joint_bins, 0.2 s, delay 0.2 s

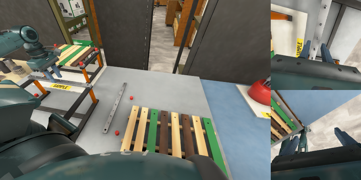R joints -9 99 26 121 -73 99 -145, 329 -378 260, 0 0 -100, 0 -100 0, 110. L joints 98 104 -93 91 92 -94 -85, 284 611 166, 2 -6 -100, -95 -31 0, 32. Torso joints 385. Base. Head 30 45. Camera 100 40 515, 62 35 -70, 49 -87 0

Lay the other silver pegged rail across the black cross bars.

128 128 128 128 128 128 128 255 129 127 132 127 128 124 128 75 128 128 128 128 128 128
